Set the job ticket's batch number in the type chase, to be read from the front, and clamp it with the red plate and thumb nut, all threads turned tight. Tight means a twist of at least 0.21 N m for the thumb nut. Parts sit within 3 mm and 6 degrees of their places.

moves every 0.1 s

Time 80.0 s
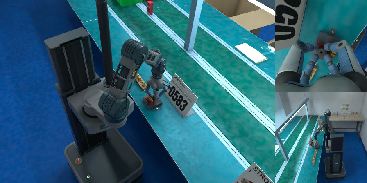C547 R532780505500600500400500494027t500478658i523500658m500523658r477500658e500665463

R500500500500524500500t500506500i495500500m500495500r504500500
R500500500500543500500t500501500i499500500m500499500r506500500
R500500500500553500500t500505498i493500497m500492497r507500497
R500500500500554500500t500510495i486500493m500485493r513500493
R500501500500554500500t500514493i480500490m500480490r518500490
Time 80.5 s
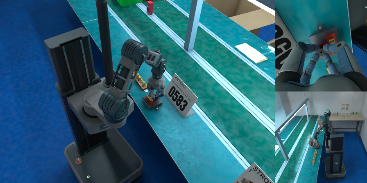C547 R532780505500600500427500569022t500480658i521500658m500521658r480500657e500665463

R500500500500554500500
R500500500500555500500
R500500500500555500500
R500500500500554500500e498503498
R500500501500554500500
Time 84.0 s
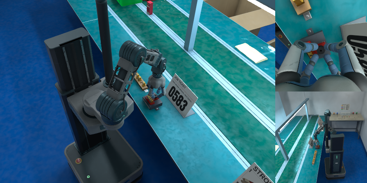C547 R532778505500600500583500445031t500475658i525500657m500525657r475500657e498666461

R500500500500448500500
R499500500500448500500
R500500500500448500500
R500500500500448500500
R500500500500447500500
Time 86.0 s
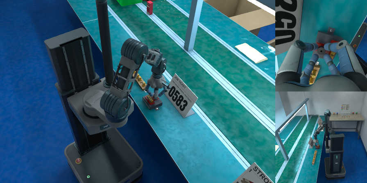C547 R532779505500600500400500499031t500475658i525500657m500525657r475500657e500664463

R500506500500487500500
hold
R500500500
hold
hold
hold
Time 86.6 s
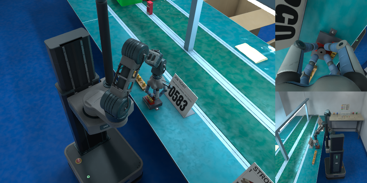C547 R532780505500600500400500492031t500475658i525500657m500525657r475500657e501665463

R500500499500502500500t500506500i495500500m500495500r505500500
R500500500500507500500
R500500500500525500500t500506500i495500500m500495500
R500500500500543500500t500501500i498500500m500500499r500500499e497502497
R500500500500552500500t500505498i493500497m500493497r507500497
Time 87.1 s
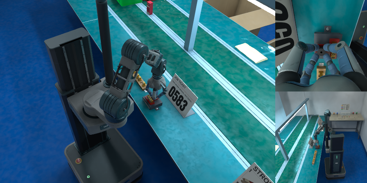C547 R532780504500600500407500536025t500479658i522500658m500523658r478500658e500665463

R500500500500554500500t500510495i486500493m500485493r514500493
R500500500500555500500t500513493i481500490m500480490r519500490
R500500500500555500500r518500491
R500500500500554500500m500482491
R500499501500554500500i483500491
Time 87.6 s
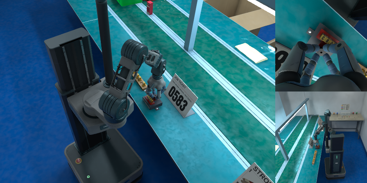C547 R532781504500600500480500598022t500480657i520500657m500521657r480500657e500666463

R500499501500554500500r517500492
R500499501500554500500
R500499500500554500500e498502498
R501499500500554500500
R501499500501555500500
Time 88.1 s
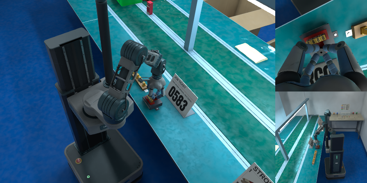C547 R532781504500600500572500570022t500480657i520500657m500521657r480500657e500666463

R501499500501555500500
R501499500500554500500
R501499500500554500500
R501499500500555500500
R501499500500555500500e497503497
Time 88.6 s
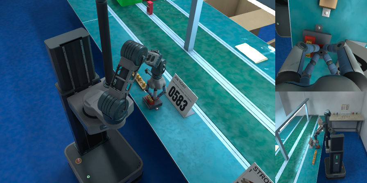C547 R532781505500600500597500477022t500480657i520500657m500521657r480500657e500666463

R501499500500554500500
R501499500501554499500
R501499500500554499500
R501499500500555500500
R501499500500555500500
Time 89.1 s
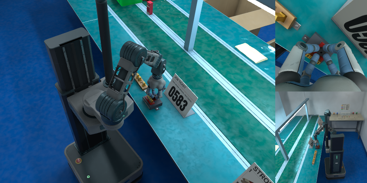C547 R532781505499600500533500405022t500480657i520500657m500521657r480500657e499668462

R501499499501554499500
R500499499500554499500
R500499500500551500500
R500499500500532500500
R500499500500512500500
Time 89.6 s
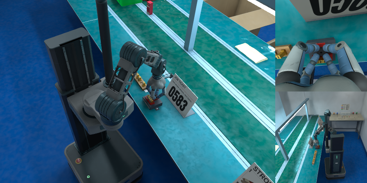C547 R532781505500600500456500410022t500480657i520500657m500521657r480500657e499668462

hold
hold
R500495499500496500500t500509496i487500494m500486494r513500494
R500491499500490500500t500503499i496500498m500495498r505500498
R500491500500472499500t500499500i501500500m500501500r499500500
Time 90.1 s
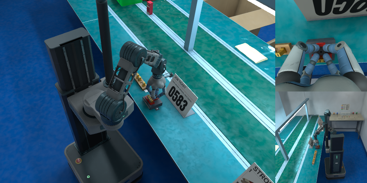C547 R532779505500600500467500406019t500481657i519500656m500519657r481500657e499668462

R500493500501455499500t500497500i504500500m500504500r497500500
R499499500500446500500t500494501m500506501r494500501
R500501500500444500500e500502500
R500500500500444500500t500497500
R500500499500444500500i501500500m500501500
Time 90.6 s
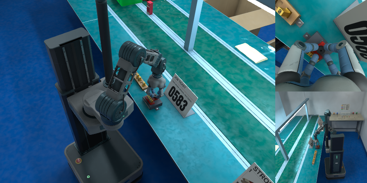C547 R532778505500600500561500421030t500475657i524500657m500524657r476500657e498667461

R500500500499444500500r499500500
R500500500499445500500
R500500500500445500500
R500500500500444500500
R500500499500444500500
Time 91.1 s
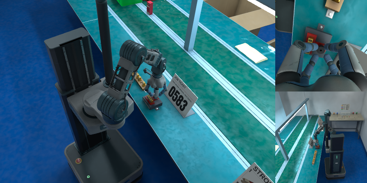C547 R532778505500600500599500511031t500475657i524500657m500525657r475500657e499666461

R499500500500444500500
R500500500500445500500
R500500500499445500500
R500500500499444500500
R500499500500444500500e499502499
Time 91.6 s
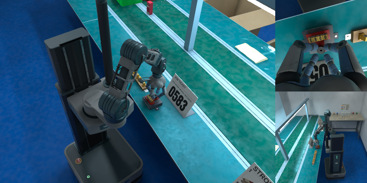C547 R532778505500600500542500591031t500475657i524500657m500525657r475500657e499665462

R500499500500445500500
R499500500500445500500
R500500500500444500500
R500500500500444500500
R500500500500444500500
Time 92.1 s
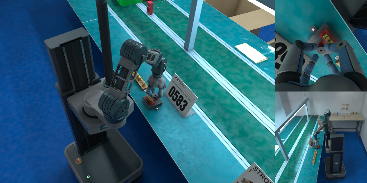C547 R532778505500600500444500583031t500475657i524500657m500525657r475500657e499665462

R500500500500444500500
R500500500500445499500
R499501500500447499500
R500504500500459500500
R501508500500474500500
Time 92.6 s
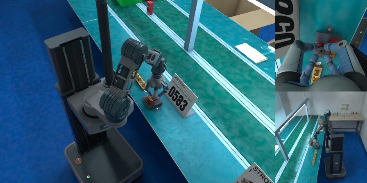C547 R532779505500600500400500509031t500475657i524500657m500525657r475500657e500664463

R500506500500488500500
hold
hold
hold
R500500499500502500500t500505500i496500500m500495500r505500500
R500500499500507500500
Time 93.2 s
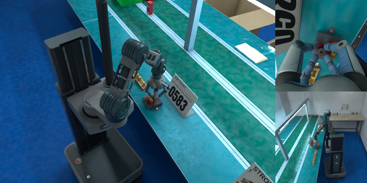C547 R532780505500600500400500503030t500476657i524500657m500524657r476500657e501665463

R500500500500524500500t500505500
R500500500500542500500t500501500i499500500m500499500r501500500
R500500500500551500500t500505497i493500496m500492496r508500496e498502498
R500500500500553500500t500509495i486500493m500485493r514500493
R500500500500554500500t500512494i482500491m500481490r518500491
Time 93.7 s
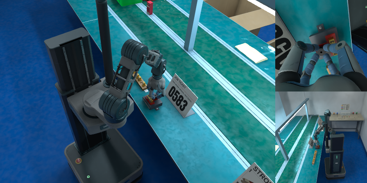C547 R532780504500600500427500568023t500479657i521500657m500522657r479500657e500666463

R500500500500554500500
R500500500500553500500t500510495
R500499500500553500500
R500499500500553500500
R500500500500553500500e497504498
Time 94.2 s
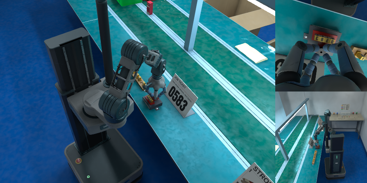C547 R532781504500600500517500599022t500480656i521500656m500521657r480500657e500666463

R500500500500553500500
R500499500500553500500
R501500500500553500500
R501499500501554500500
R500499500501554500500
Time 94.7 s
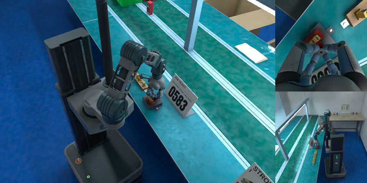C547 R532781504500600500591500541022t500480656i521500656m500521657r480500657e499667463

R501499500500553500500
R501499500500553500500
R501500500500553500500
R501499500500553500500
R501499500500553499500
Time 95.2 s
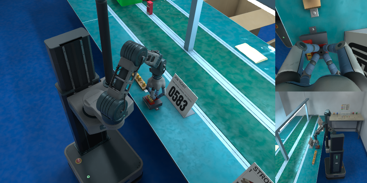C547 R532781505499600500585500447022t500480656i521500656m500521657r480500657e500667463

R500499500500554499500
R500499500500554500500
R501499500500553500500e498504498
R501499500500553499500
R500499500500553499500
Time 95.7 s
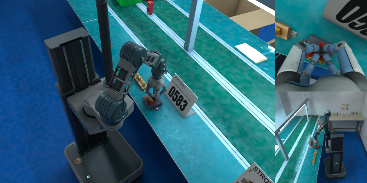C547 R532781505500600500503500400022t500480656i520500656m500521657r480500657e499668462

R500500500501550500500
R500499500501532500500
hold
hold
hold
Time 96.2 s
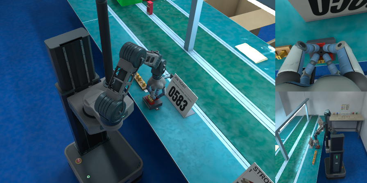C547 R532781505500600500456500410022t500480656i520500656m500521657r480500657e498668462

R500495500500496500500t500505498i492500496m500491496r509500496
R500491500500490500500t500501500i499500500m500501500r500500499
R500491500500473500500t500498500i502500500m500502500r498500500
R500495499500455500500
R500500499499446500500t500496501i505500501m500504501r495500501
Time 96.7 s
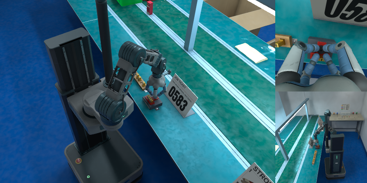C547 R532778505500600500493500400024t500479656i521500656m500522657r479500656e498667461

R500500500500444500500t500497501
R500500500500444500500i502500501r497500501
R500500500500444500500t500498501i502500501
R500500500500444500500m500501500
R500500500500445500500t500499500
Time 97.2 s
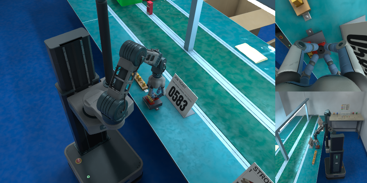C547 R532778505500600500582500443029t500476658i525500657m500524657r475500658e499666461

R500500500500445500500m500501500
R500500500500444500500
R500500500500444500500e499501499
R500500500500445500500
R499500500500445500500
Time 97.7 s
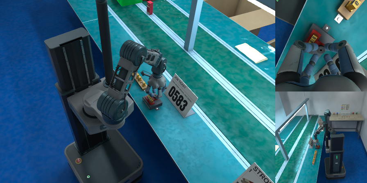C547 R532778505500600500591500540031t500475657i525500658m500525657r475500658e499666461

R500500500500444500500
R500500500500444500500
R500500499500444500500
R499500500500444499500
R500500500500445499500
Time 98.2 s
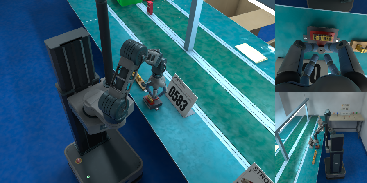C547 R532778505500600501512499599031t500475657i525500658m500525657r475500658e499665462

R500500500499445500500
R500500500499444500500
R500500500500444500500
R500500500500444500500
R500500500500445500500
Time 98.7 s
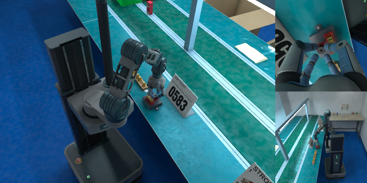C547 R532778505500600500421500561031t500475657i525500658m500525657r475500658e500664462

R500500500500447500500e498503499
R499504500500459500500
R499508499500474499500
R500507500500488499500
hold
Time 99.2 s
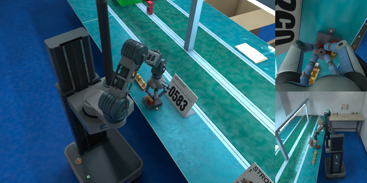C547 R532781505500600500400500503031t500475657i525500658m500525657r475500658e500666463

hold
hold
R500500500500502500500t500505500i495500500m500495500r505500500
R500500500500506500500
R500500500500524500500t500505500i495500500r505500500
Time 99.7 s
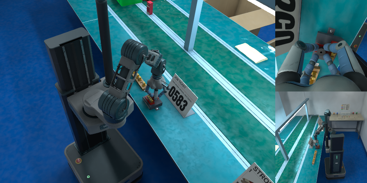C547 R532781504500600500400500506025t500478657i522500658m500522658r478500658e500666463

R500500500500542500500t500501500m500500499r500500499
R500500500501551500500t500504498i493500497m500493497r508500497
R500500500501553500500t500509496i486500493m500486493r515500493
R500500501500553500500t500512494i481500490m500480491r520500491
R500500501500553500500
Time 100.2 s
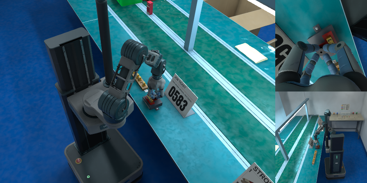C547 R532781504500600500442500581022t500480657i520500657m500521657r480500657e500666463

R500499500500553500500m500482491
R500499500500553500500r517500491
R500500500500553500500
R500500500501553500500
R501499500501553500500
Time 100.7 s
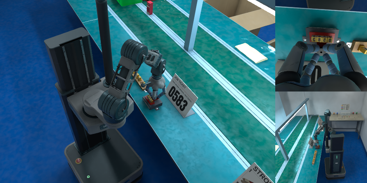C547 R532781504500600500535500594021t500480657i520500657m500521657r480500657e500666463

R501499500500553501500
R501500500500553500500e499504499
R501499500500553500500
R501499500501553500500
R501500500500553500500
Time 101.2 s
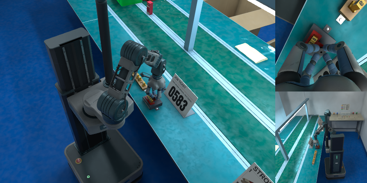C547 R532781505500600500597500524021t500480657i520500657m500520657r480500657e500667463

R501499500500553500500
R501499500500553500500
R501499500500553499500
R501499500500553499500
R501499500500553500500
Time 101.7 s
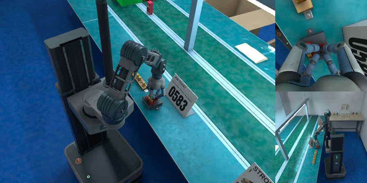C547 R532781505500600500574500433021t500480657i520500657m500521657r480500657e499667463

R501499500500553500500e497503497
R500499500500553499500
R500499499500554499500
R500500500500554500500
R500499500500550500500
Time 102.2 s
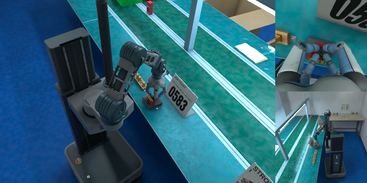C547 R532781505500600500486500401022t500480657i520500657m500521657r479500657e499668462

R500499499500532500500
R500500499500513500500
hold
hold
R500496500500497500500t500507497i487500494m500487494r514500493
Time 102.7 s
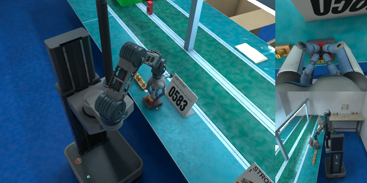C547 R532780505500600500459500409021t500481657i519500657m500520657r479500657e499668462

R500492500500491500500t500503499i496500498m500496498r505500498
R500493500500474500500t500498500i502500500m500502500r498500500
R500497500500456500500t500492502i511500503m500510503r490500503
R500499500500448500500t500492502
R499500500500447500500i506500501m500505501
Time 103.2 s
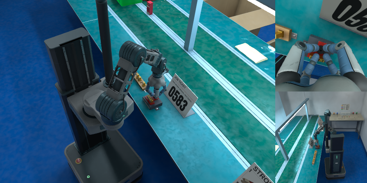C547 R532778505500600500515500401025t500478657i522500657m500522657r478500657e498666461

R499500500500446500500m500503501
R500500500500448500500t500499500i502500500
R500505500500461500500t500499500r499500500
R500509500500475500500
R500507500500488500500
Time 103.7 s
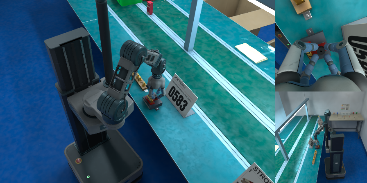C547 R532780505500600500580500440030t500475657i525500657m500525657r475500657e499666462

R500502500500496500500
hold
hold
R500500500500502500500t500504500i496500500m500495500r505500500
R500500500500506500500
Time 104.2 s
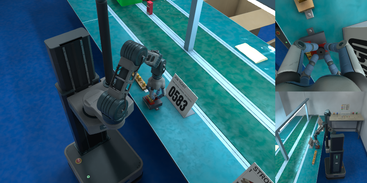C547 R532781505500600500582500443030t500476657i525500657m500524658r476500657e499667463

R500500500500518500500t500504500i496500500m500495500r505500500e498502498
R500499500500531500500t500499500i496500500m500499500r501500500
R500500500500537500500t500502499i497500499m500496498r505500498
R500500500500538500500t500507497i491500496m500489495r512500495
R500500500500538500500t500512495i485500492m500482491r518500491
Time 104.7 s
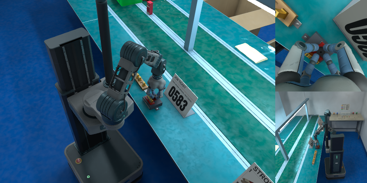C547 R532781504500600500542500409024t500478657i521500657m500521657r479500658e499667462

R500500500500536500500t500512494i483500491m500481490r519500490
R500500501500523500500m500482491
R500500501
hold
Rt500510496
R500500500t500508497i488500495m500487494r514500494
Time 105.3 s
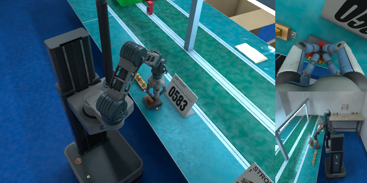C547 R532780504500600499510500400021t500480656i520500656m500519657r480500657e499667462

R500496500501498500500t500503499i496500498m500496498r505500498
R500493500501492500500t500499500i501500500m500501500r499500500
R500493500500477500500t500497500i503500500m500503500r497500500
R500497500500463500500t500496501i506500501m500506501r494500501
R500499500500456500500t500497501i505500501m500505501
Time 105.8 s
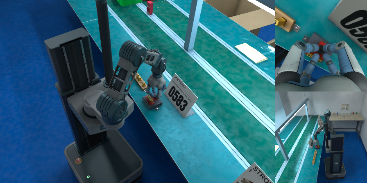C547 R532778505500600500540500409024t500478656i521500656m500521657r478500657e498666461

R500501500500457500500t500498501m500504501r497500500
R500505500500466500500t500498501i502500501
R500508500500477500500r499500500
R500506500500488500500t500499500
Rt500499500
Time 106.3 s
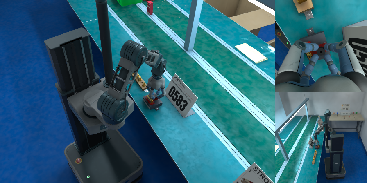C547 R532780505500600500582500442030t500476657i524500657m500525658r475500657e500667462

R500500500
hold
Rt500505500i495500500m500495500r504500500
R500500500500502500500
R500500500500506500500t500505500m500494500r505500500
R500500500500522500500t500501500i499500500m500499500r501500500e498504499
